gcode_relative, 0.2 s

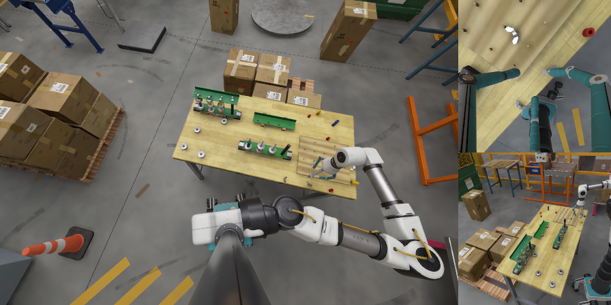R 203 -533 114, 1 1 -100, -97 22 0, 59, tips 0 -36 200, 31 18 199, -31 18 200. Base. Camera 39 -19 1045, 36 -4 -93, -13 -99 -1

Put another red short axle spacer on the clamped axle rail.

G91 G1 X-27.3 Y-34.2 Z-18.8
